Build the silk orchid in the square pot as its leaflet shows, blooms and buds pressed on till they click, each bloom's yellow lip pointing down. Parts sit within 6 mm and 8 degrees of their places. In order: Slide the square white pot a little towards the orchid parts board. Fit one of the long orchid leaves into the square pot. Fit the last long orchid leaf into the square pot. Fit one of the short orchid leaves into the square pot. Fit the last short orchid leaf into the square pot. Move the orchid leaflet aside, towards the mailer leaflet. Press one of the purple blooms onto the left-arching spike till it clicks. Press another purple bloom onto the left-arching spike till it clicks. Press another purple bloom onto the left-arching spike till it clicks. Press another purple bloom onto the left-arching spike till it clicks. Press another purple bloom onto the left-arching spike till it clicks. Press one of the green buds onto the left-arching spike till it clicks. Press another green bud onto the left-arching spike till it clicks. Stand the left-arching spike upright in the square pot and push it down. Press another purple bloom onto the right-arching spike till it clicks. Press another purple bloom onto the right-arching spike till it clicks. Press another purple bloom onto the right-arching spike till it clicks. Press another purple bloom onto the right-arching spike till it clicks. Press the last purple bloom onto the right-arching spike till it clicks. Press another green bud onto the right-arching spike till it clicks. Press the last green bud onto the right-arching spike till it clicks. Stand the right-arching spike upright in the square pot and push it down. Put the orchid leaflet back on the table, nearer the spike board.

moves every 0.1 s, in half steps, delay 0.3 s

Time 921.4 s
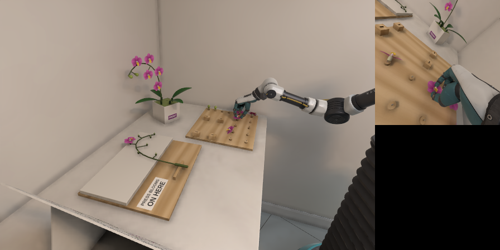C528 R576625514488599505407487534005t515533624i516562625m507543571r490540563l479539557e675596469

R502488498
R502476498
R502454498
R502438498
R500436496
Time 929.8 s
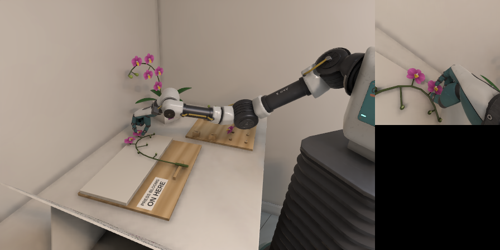C528 R450621459478598501406479528010t516529624i516566625m507544568r490541560l479540555e563590442

R504486498i500499500
R508474499
R522458494t500499500m500500502r500500502l500500501
R538452488i499500500m500499503l500500502
R555458483m500499503r500500503
R562472478m500500502l500500502
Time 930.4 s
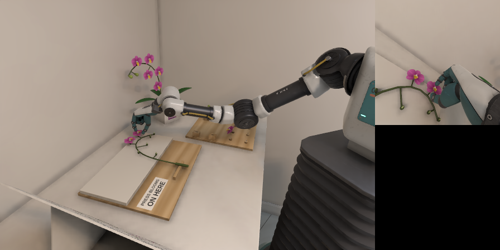C528 R452616458478598501406479528011t516529624i516566625m507543569r490541561l479540556e564590444

R557488479t500499500m500500502r500500502
R545496483r500500502
R526498492m499501502l500499501
R511498495r500499501
Rr500499501
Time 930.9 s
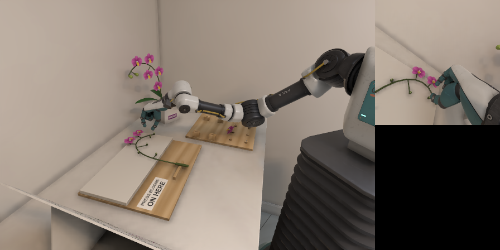C528 R464612454478598501406478528012t515528624i515566625m507542572r490541565l478540558e575594454

Rl501500501
Rm500500501
B499501497
R503496500499500502500 B495505487
B489512472
B484518457
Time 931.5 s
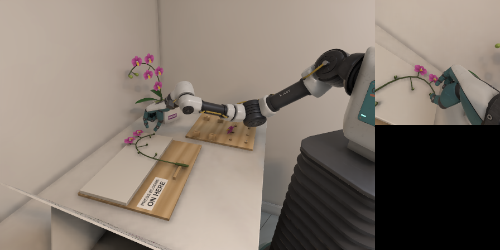C528 R465612454478598501406479528012t515527624i515566625m506543574r490540566l479539560e576594454

B480523445
B477527435
B474531428
B473532424
B473532425
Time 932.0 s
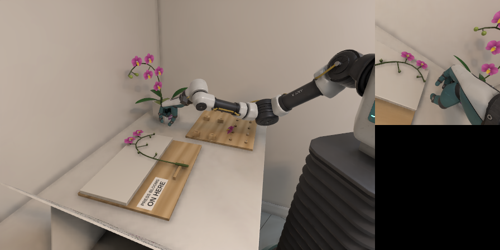C528 R488612472478597503411479541012t515527624i515566625m506543574r490540566l479539560e602594458

B475530430
B477527435
B481522445
R498498500 B485517458
B490512473
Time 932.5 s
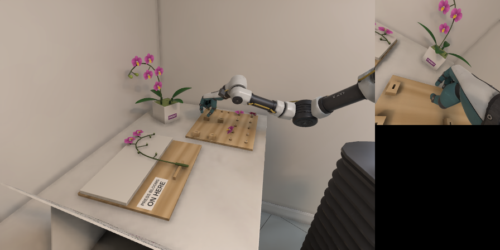C528 R537612498479597509425478563012t515527624i515566625m506543574r490540566l479539560e642594454

B495505487
hold
hold
hold
hold
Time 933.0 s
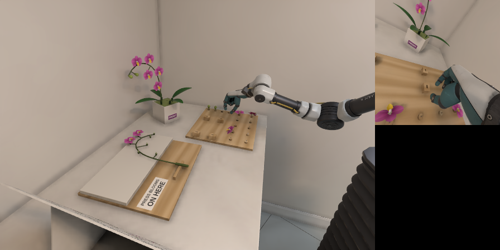C528 R560612504480597511433478571012t515527624i515566625m506543574r490540566l479539560e656594450

hold
hold
hold
hold
R511490509500508500500
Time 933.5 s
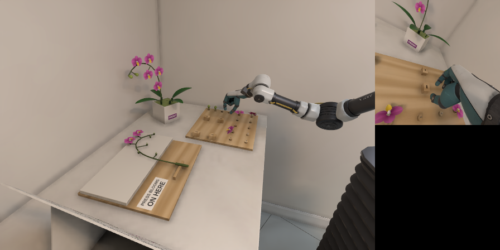C528 R559612505481597511433479571012t515527624i515566625m506543574r490540566l479539560e656594450

R524486523498518498500
R538486538498530496500
R545492547497536494500
R549498551499540494500
R551500554499540494500
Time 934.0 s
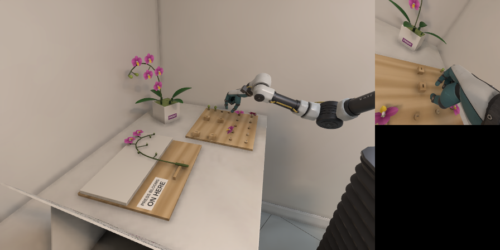C528 R563611509483598512440480578012t515527624i515566625m506543574r490540566l479539560e656592452

R549506551499540494500
R549506551496538496500
R543510545498534496500
R538514538498530496500
R527520529498522496500
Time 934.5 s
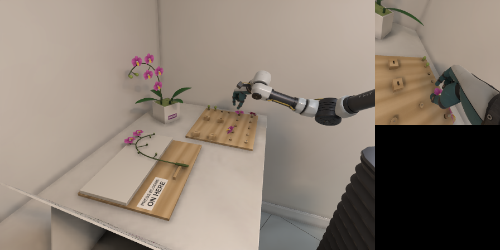C528 R576613524493599513471485595012t515527624i515566625m506543574r490540566l479539560e655590454

R518520518500514498500
R511514507500508498500
hold
hold
hold
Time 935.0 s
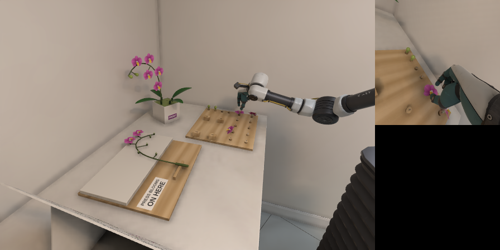C528 R581618529497599513484486598012t515527624i515566625m506543574r490540566l479539560e653589454

R502506498
R504518498
R504526498
R504524500
R502518500500498500500
R502512500
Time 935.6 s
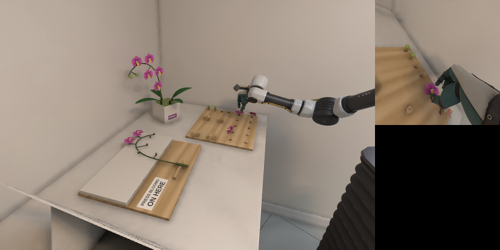C528 R581621530497599513485486598012t515527624i515566625m506543574r490540566l479539560e653590453

hold
hold
hold
Rt499505500i500495500
hold
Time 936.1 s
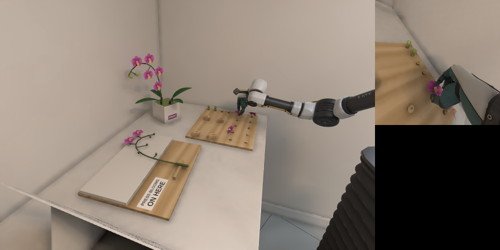C528 R582624530497599513484487598012t515527624i515566625m506543574r490540566l479539560e652591452

Ri501494500
Rt500504500i500494500
Rt500504500i500499500
Rt500501500i500496499
Rt501503499i501493498m500500498r500500498l500500498
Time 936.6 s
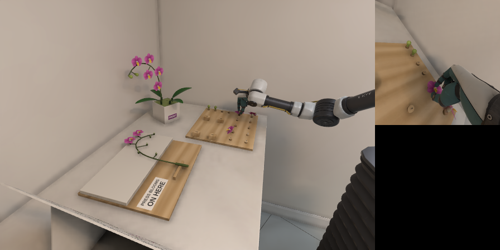C528 R582624530497599513484486598005t515532624i515562626m506543574r490540566l479539560e652591452

Ri501493498m500500497r500500497
Rt500505498i501493498m500500497l500500497
Rm500500497r500500497
hold
Ri501493498m500500497r499501498l500501498
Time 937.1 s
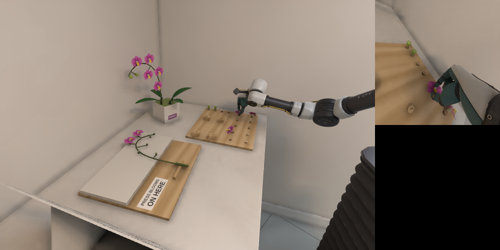C528 R582624530497599513484486598005t515532624i515561626m506544572r490540564l479539557e652591452

R502492496
R502484496
R499468494500496500500
R493446489502488500500
R490440485504478500500
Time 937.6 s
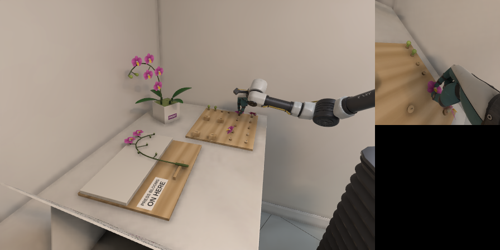C528 R582624530497599513484487598004t515533624i515561626m506544569r490541561l478540555e653591452

R486448482504470502500
R482464480504464502500
R478476480504464502500
R480482480504466502500
R482486482504470502500
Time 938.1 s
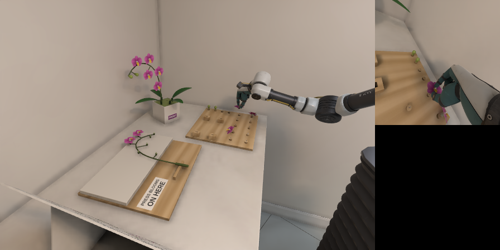C528 R578613527494599515466484592004t514533624i516560626m506544569r490541561l478540555e658588456

R488490485504474502500
R491496489502480502500
R495496491502488502500
hold
hold
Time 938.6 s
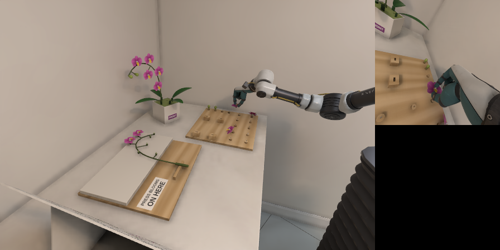C528 R574611524489598516445481581004t514533624i516560626m506544569r490541561l478540555e663586459

hold
hold
B502499506
B504498517
B507496531
B511495543
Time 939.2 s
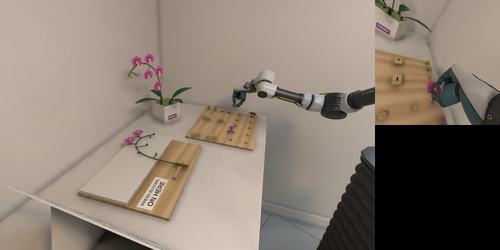C528 R571611522487598516442480579004t514533624i516560626m506544569r490541561l478540555e663586459

B514493553
B516492562
B518492569
B519492575
B520491578
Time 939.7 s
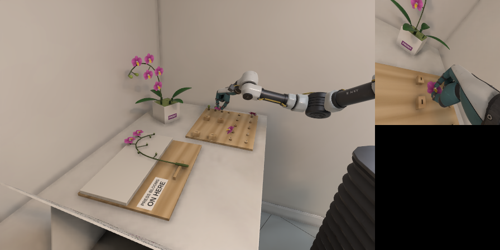C528 R539611508485598514431480569004t514533624i516560626m506544569r490541561l478540555e639586460

B520491579
B520491579
B519491575
B518492570
B516493562
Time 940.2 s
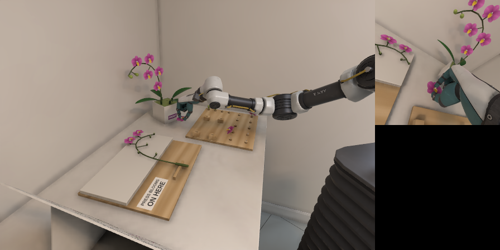C528 R489611469482598509414480547004t514533624i516560626m506544569r490541561l478540555e599586451

B514494554
B510495542
B507496530
B504498517
hold
